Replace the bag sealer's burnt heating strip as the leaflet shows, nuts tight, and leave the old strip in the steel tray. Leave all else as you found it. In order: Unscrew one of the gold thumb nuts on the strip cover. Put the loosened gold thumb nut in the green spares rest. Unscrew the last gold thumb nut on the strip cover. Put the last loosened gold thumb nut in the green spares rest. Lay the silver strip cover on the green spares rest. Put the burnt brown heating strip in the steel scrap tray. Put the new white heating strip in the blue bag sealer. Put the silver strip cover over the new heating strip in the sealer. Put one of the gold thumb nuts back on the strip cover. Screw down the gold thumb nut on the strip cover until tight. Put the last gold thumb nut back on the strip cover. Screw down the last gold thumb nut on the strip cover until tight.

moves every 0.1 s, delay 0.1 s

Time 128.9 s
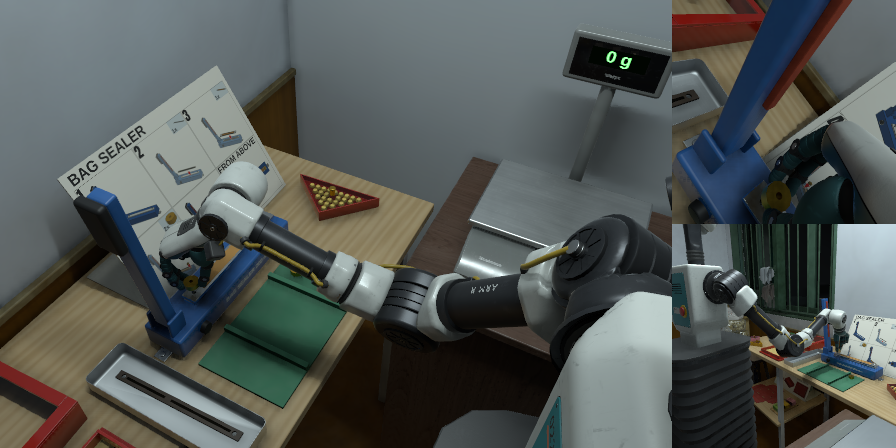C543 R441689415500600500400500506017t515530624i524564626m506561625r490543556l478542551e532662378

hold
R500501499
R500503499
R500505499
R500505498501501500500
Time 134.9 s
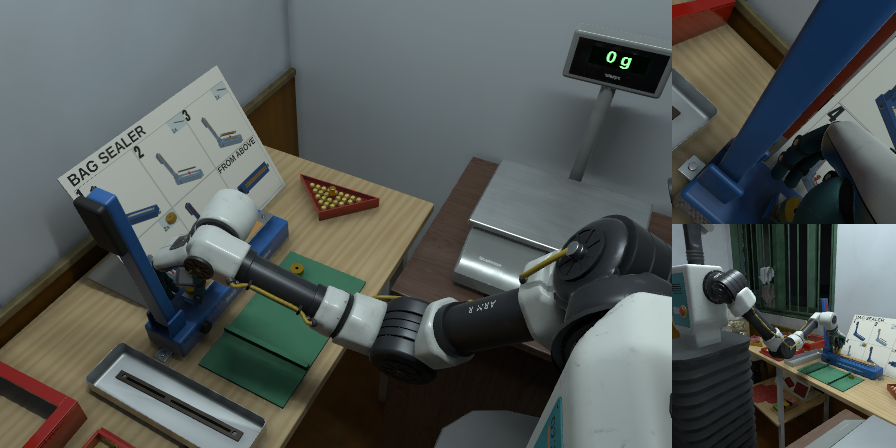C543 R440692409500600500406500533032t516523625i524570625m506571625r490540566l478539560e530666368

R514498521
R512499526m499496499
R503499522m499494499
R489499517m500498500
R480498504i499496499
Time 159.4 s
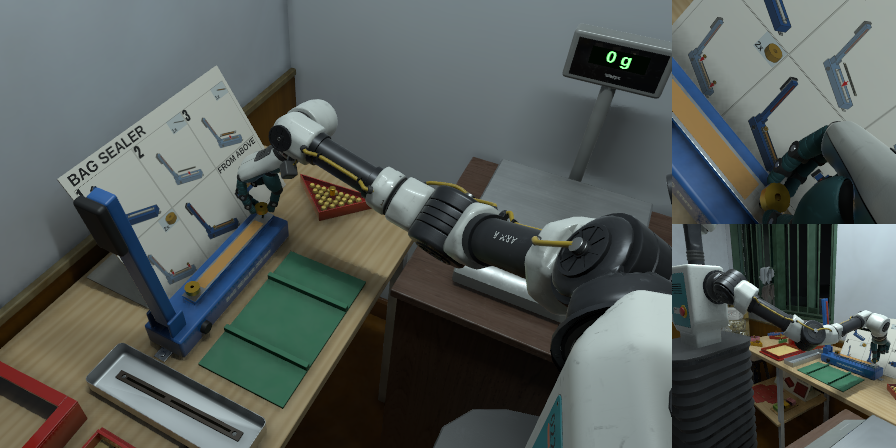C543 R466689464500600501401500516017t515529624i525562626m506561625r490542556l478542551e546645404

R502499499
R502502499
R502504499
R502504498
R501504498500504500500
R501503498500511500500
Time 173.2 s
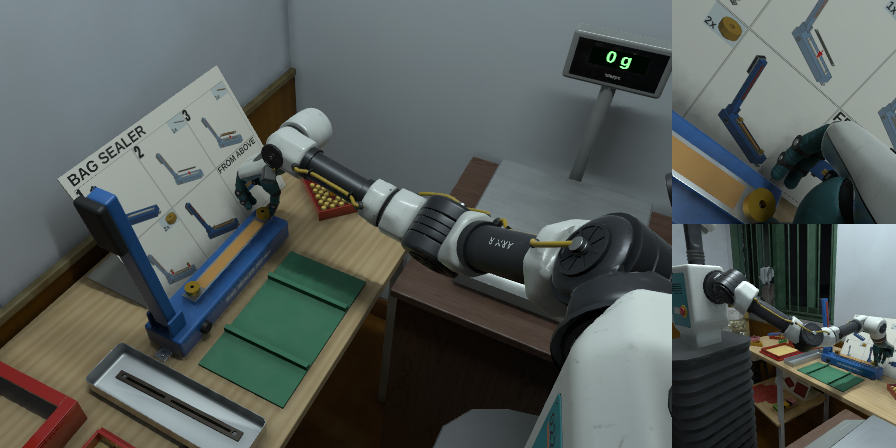C543 R465693467500600500409500542033t512522624i524570625m506570625r490540566l478539560e543648401

R496498475t506503500
R510498479t508507500
R520498491
R520498506t500501500
R516498518
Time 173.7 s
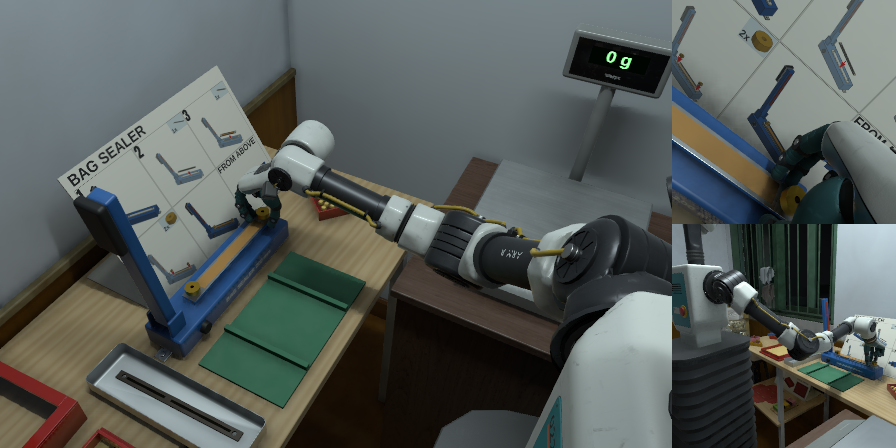C543 R467692459500600501409500542032t517524624i524570625m507573626r490540566l478539560e552653399

R515499524
R506499523m500494499
R492498520
R481497506i499496499m500499500
R480497489i500499500m500501500
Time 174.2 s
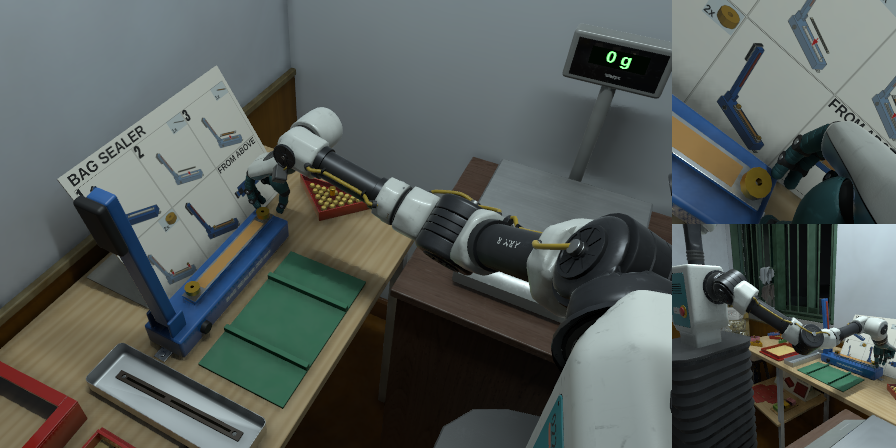C543 R468693469500600500409500542031t515524624i524570625m507569625r490540566l478539560e548648402

R485498478
R489498475t501500500
R496498474
R510498478t508507500
R520499491
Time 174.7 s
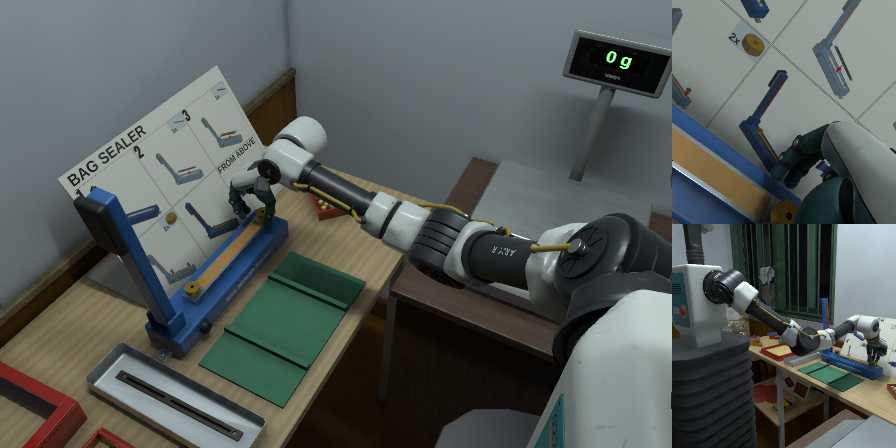C543 R463693460500600500409500542034t514521625i524570626m507570625r490540566l478539560e545651399

R520499507t501501500
R515498518t499500500
R515498524m499496499
R506498523m499494499
R492498519
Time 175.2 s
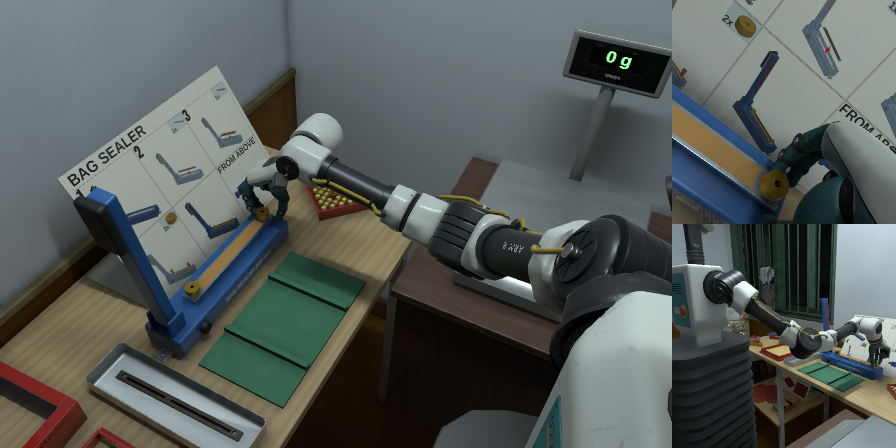C543 R470693465500600500409500542034t516524625i525575626m506571625r490540566l478539560e553650402

R481498506m500499500
R480498489m500501500
R486498478
R489498474t501500500
R496498475
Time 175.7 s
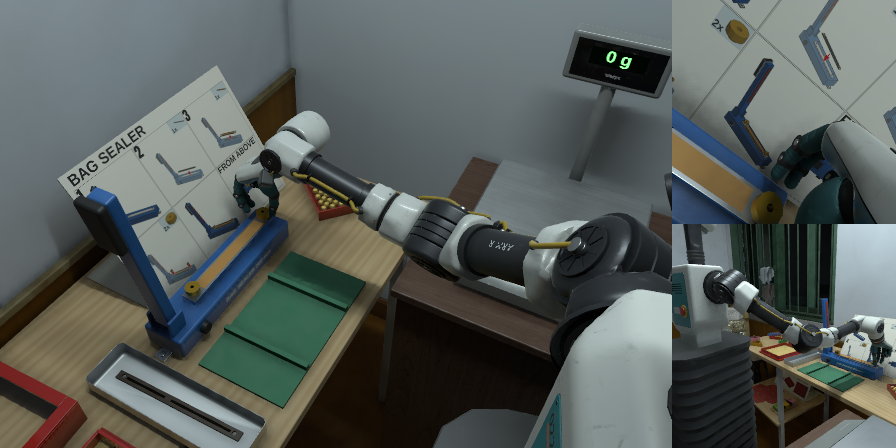C543 R464693465501600500409500542036t509519625i524570626m506570625r490540566l478539560e544649400

R509498478t508506500
R520498491t504505499
R520498506t500501500
R516497519
R515498524
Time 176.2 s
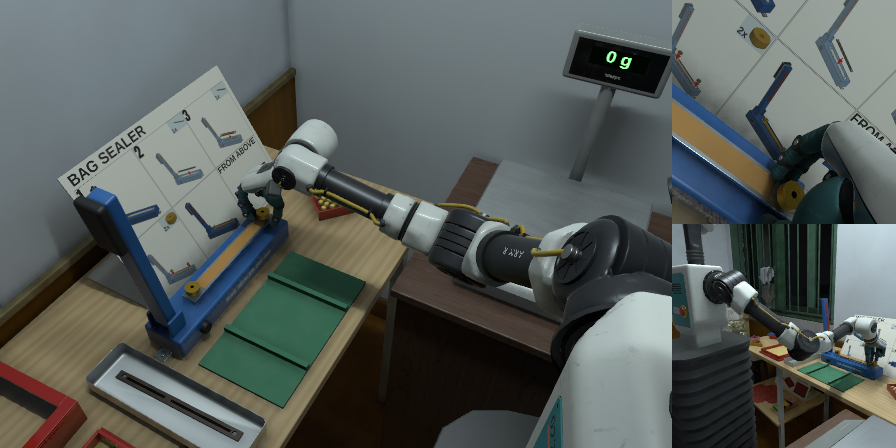C543 R469693462500600500409500542035t516523625i524571626m507575626r490540566l478539560e553652401

R506498523m499494499
R492498519
R481498506i499496499m500499500
R480498489i500499500m500501501
R485498479m500501500
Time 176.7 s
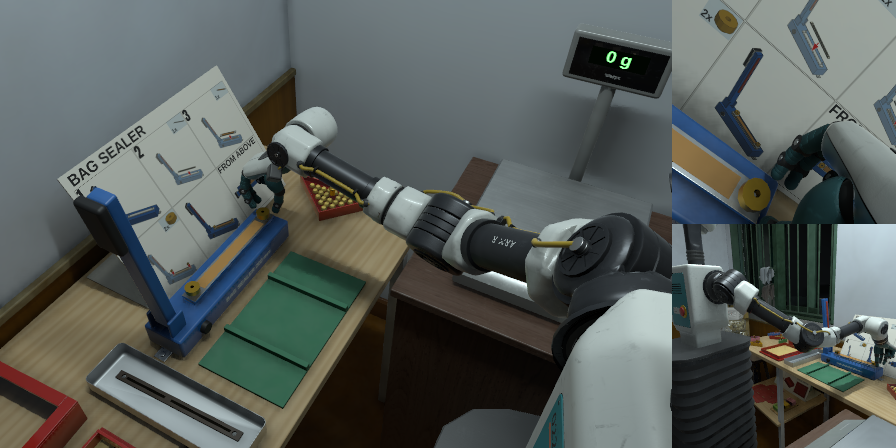C543 R466693469500600500409500542031t515523625i524569625m506569625r490540566l478539560e544647402

R489498474i500501500
R496498474t507502500
R509498476t511505500
R519497489t508506499
R520498506t501501500
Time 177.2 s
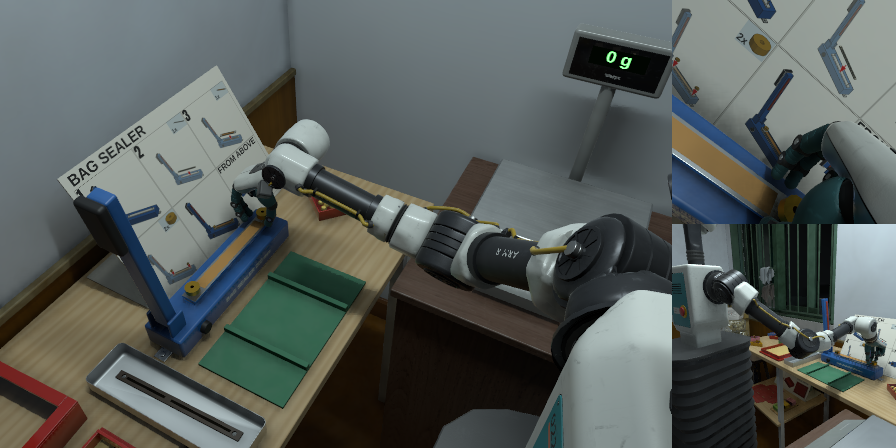C543 R465693458500600501409500542032t516523624i524570625m506570625r490540566l478539560e548653399

R516498519t498500500
R515499526
R506498517m500494499
R494497501i498495499
R486497490500493500500t500499500i499495499m500499500
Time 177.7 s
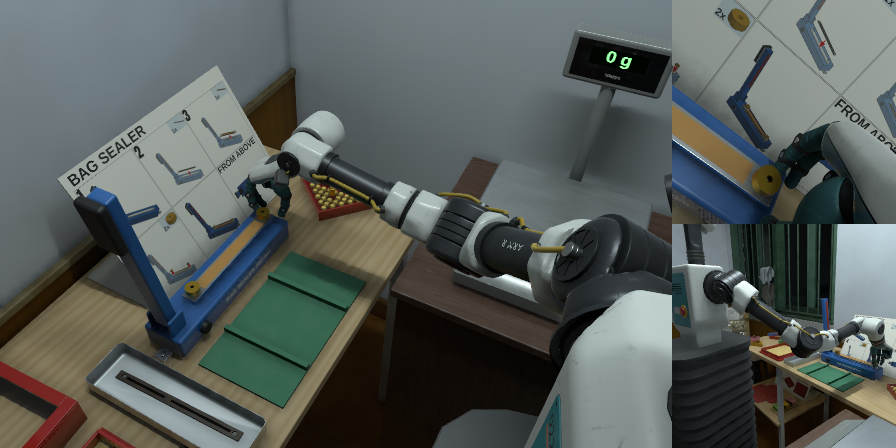C543 R470693466500600500409500542032t515524624i524573626m506570625r490540566l478539560e552650403

R489497490500481500500m500501500
R497497497500472500500i500500501
R501498500500468500500
R501498500500474500500i500501500
R500497498500486501500
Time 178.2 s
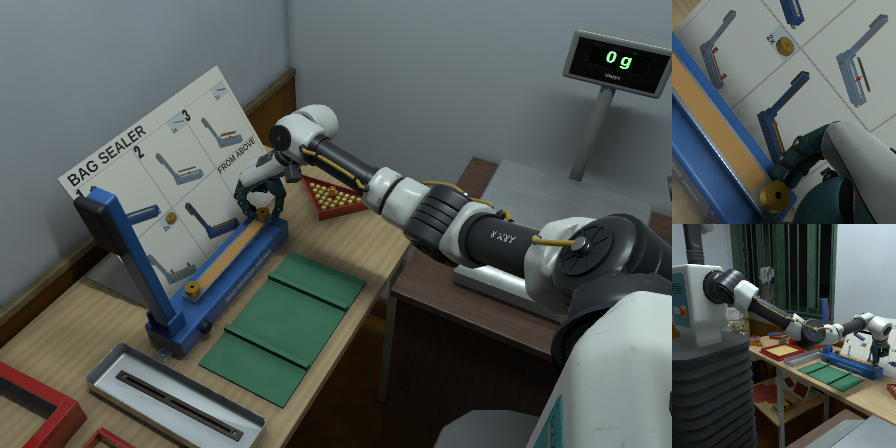C543 R467693464500600500400500503032t515523624i523570626m506571625r490540566l478539560e541642404

hold
hold
hold
hold
hold
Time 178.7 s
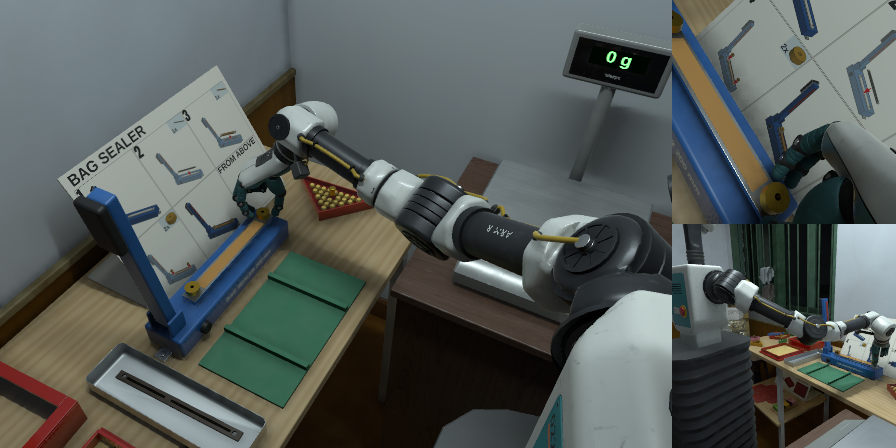C543 R467693464500600500400500499033t515523624i523570625m506571625r490540566l478539560e540641404

R501498497
R502498497
hold
R502497498
hold
hold
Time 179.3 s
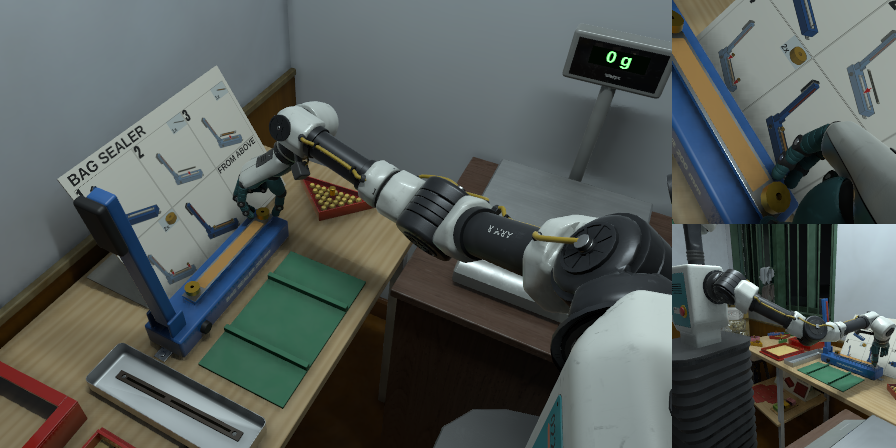C543 R467693464500600500400500499033t515523624i523570625m506571625r490540566l478539560e541642404

Rt500505500i500496500m500495500
hold
Rt500505500i500496500m500495500
Rt500504500i500496500m500495500
Rt500504500i500496500m500495500
Rt500499500i501500500m500495500
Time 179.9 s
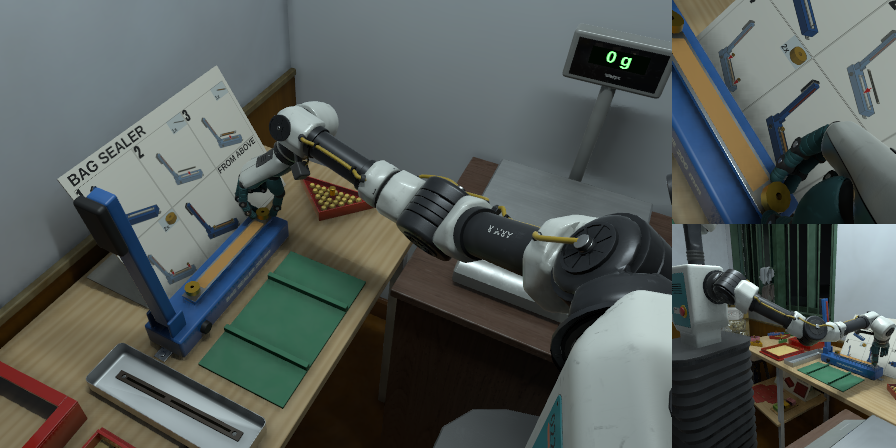C543 R467693464500600500400500499022t515528624i523566625m506564625r490540566l478539560e541642404

Rt500506498i500497499m500497499
Rt502520494i499490497m499492496r500501498l501501498
Rt503526491i498488496m499490494r500500497
Rr500500497l501500497
Rt503525491i498487496m500489495r500500497l501500497
Rr500500497
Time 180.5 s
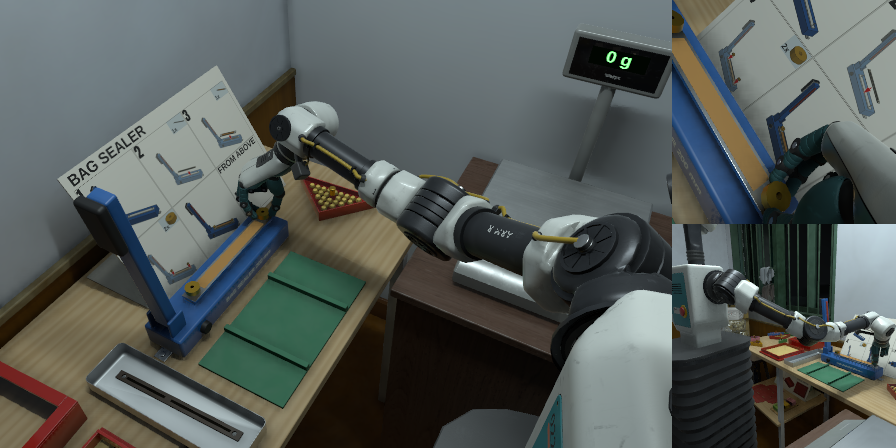C543 R467693464500600500400500499017t515531624i524564625m506561624r490540563l479539557e541642404

Rt503526490r500500497l500500498
Ri498486495m499488495r500500497l500500498
Rt503527489l500500498
Ri497485495r500501497l500501498
Rt504528489l500501498
Rt504529488m500487494
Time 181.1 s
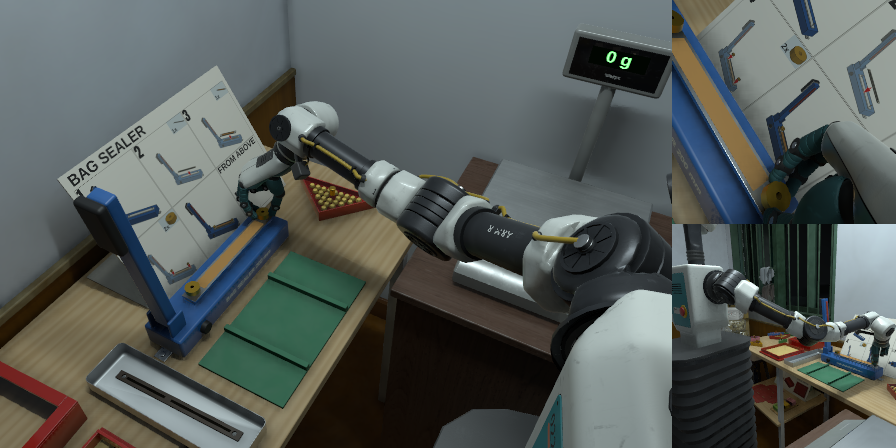C543 R467693464500600500400500499017t515531624i524564625m505561625r491540558l479540553e541642404

Ri498484495r499501499l500501499
R501497497t504530487i498484494
Ri498483494r499502499l500501499
Rt505532486i497482494m499486493
Rt505533485i497482493m499485493
hold
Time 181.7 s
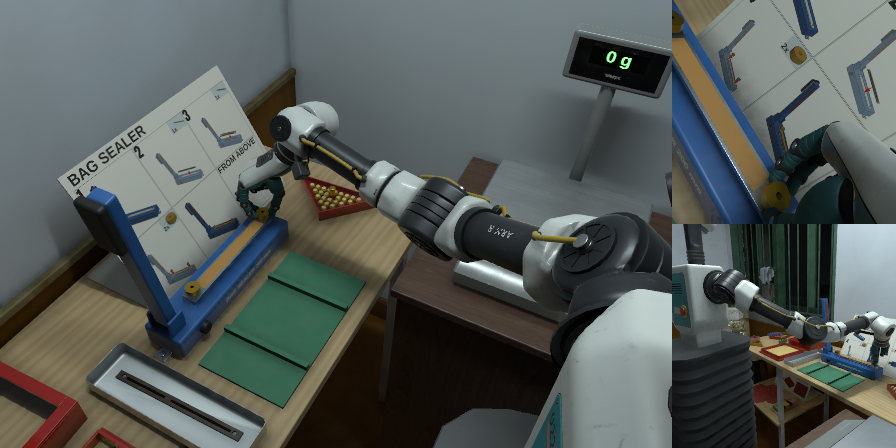C543 R467693464500600500400500499016t514531624i524564625m505561625r490543556l478542551e542642404

R501497498500504500500
R500497498501511500500
R501497498501518500500
R501497498501521500500
R501497498500521500500
R500497498500521500500
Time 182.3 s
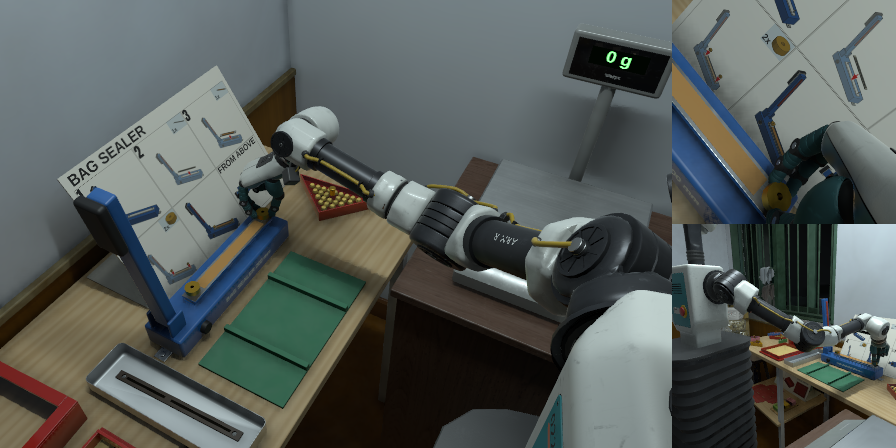C543 R467693463500600500402500519016t512531624i524563625m505561625r490543556l478542551e547647403

R500497499500518500500t510533485
R501497499500513500500
R501497499500509500500
R501497499501508500500
R501498499500500500500t512533485
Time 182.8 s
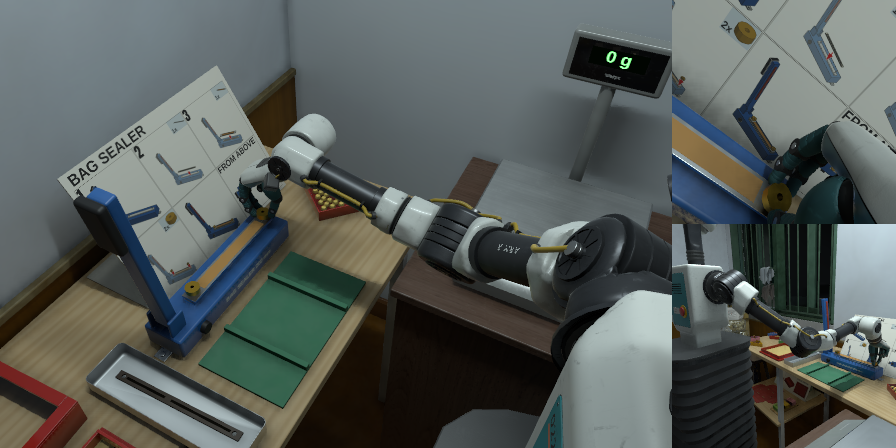C543 R467693463500600500410500544016t511531624i524562625m505561625r490543556l478542551e549651400

hold
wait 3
Rt511532486
Rt506516495i498492498m500493497
Rt500499500i500501500m500501500
Rt500498500i500502500m500502500
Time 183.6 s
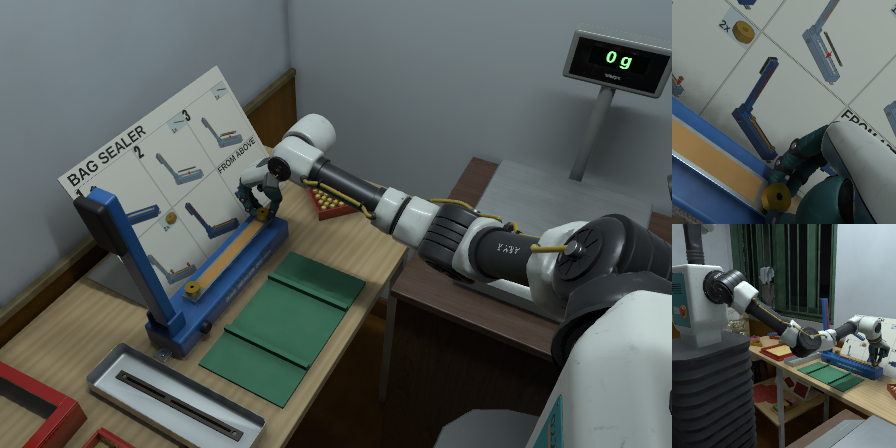C543 R467693463500600500410500544017t512530624i524563625m505562625r490543556l478542551e549651401

Rt500496500i500504500m500504500
R501498498t502489500i500512500m500511500r500499502l500499502
Rt503486500i500514500m501513500r500499504l500499503
Rt502491500i499508500r501497505l501498506
Rt501497500r500499506l500499504
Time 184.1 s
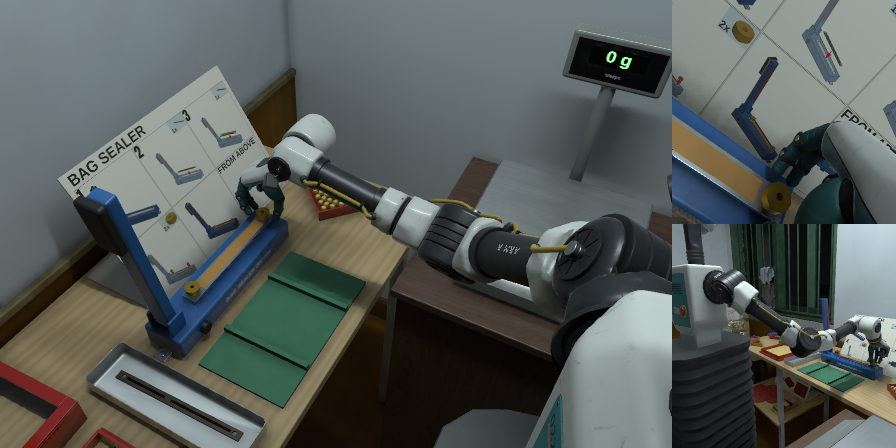C543 R467693463500600500410500544044t514517624i524577625m505575625r490541559l478541553e549651400

Rt501500500l500500503
Rr500501503l500500502
Rr500500502
Rr500500502
Rl501500501
Rr500500501
R501493498
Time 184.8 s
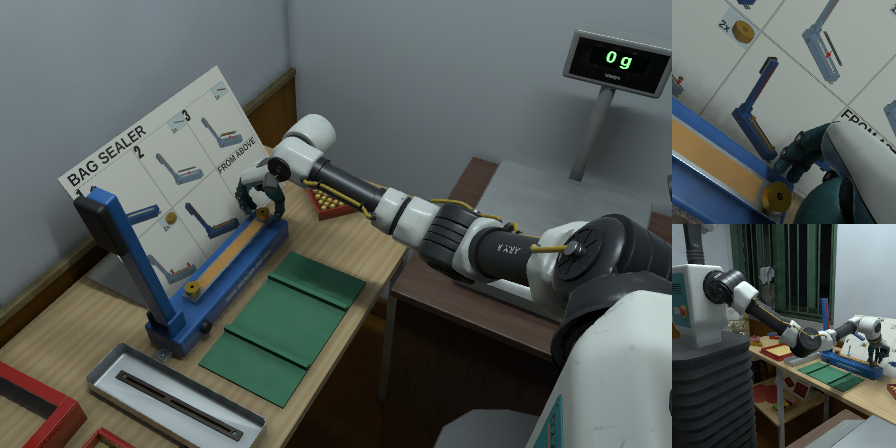C543 R467693463500600500410500544046t515516624i524577625m506577625r490540566l479540559e549651400

R501485498l500499501
R502474498
R505463497
R513458493
R523458488
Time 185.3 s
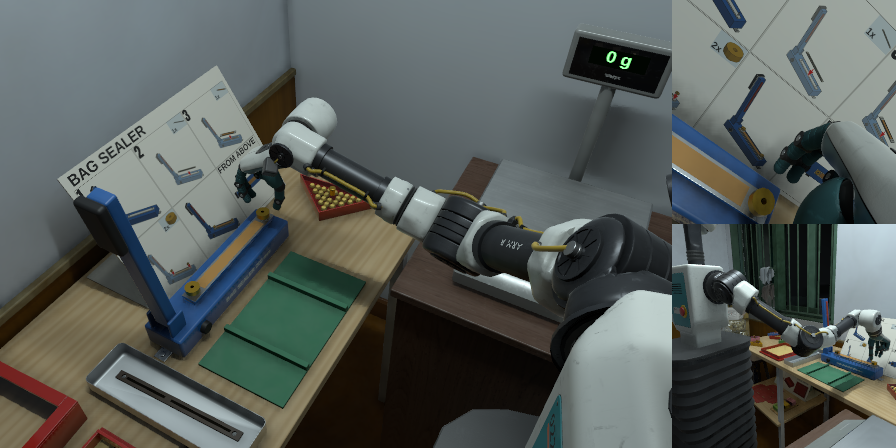C543 R469680462500600500410500544046t515516624i524577625m506577625r490540566l478539560e553648404

R529462485500499500500
R530466484
R525473485500499500500
R518481488
R510488492499499500500
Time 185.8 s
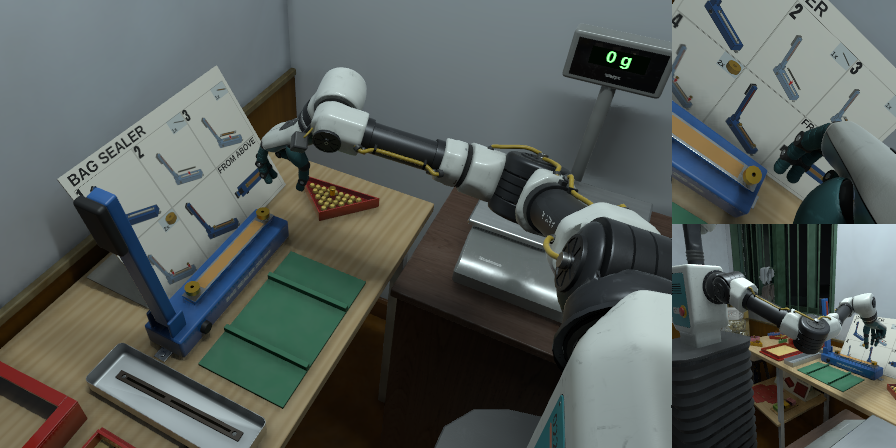C543 R481667456500600501410499543046t515516624i524577625m506577625r490540566l478539560e574636414

hold
hold
hold
hold
hold
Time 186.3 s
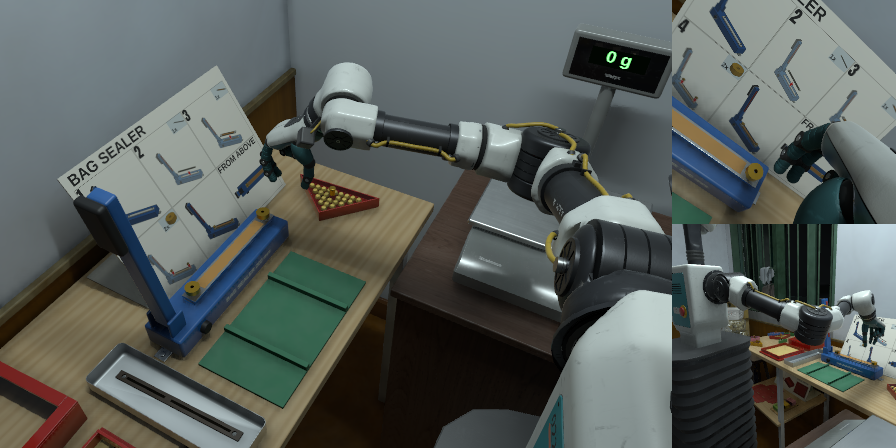C543 R482665455500600500410500543046t515516624i524577625m506577625r490540566l478539560e580627417

hold
hold
R500499499
hold
hold
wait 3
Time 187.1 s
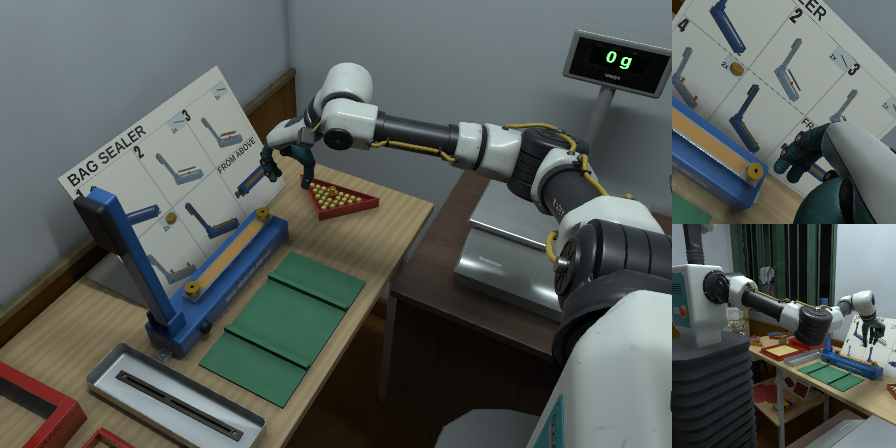C543 R482665455500600500410500543046t515516624i524577625m506577625r490540566l478539560e579627417

hold
hold
hold
hold
hold
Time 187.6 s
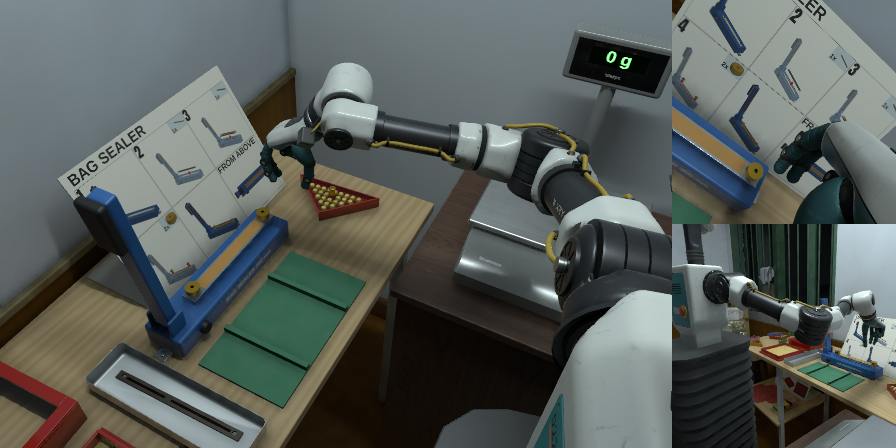C543 R482665455500600500410500543046t515516624i524577625m506577625r490540566l478539560e579627417

done
